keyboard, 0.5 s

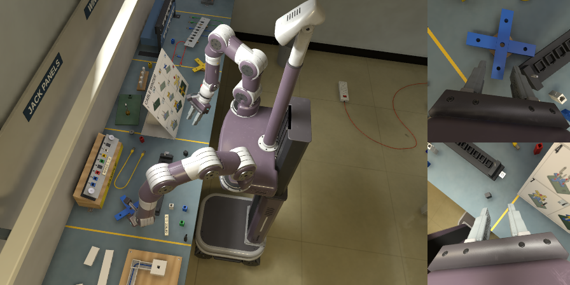R -27 1360 1084, -38 87 -32, -63 1 77, 36. L -263 1490 623, -31 87 39, 79 1 61, 49. Base. Camera 1553, 5 82 57, 100 -6 0

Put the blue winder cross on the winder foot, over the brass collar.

L> a12 f32 w16
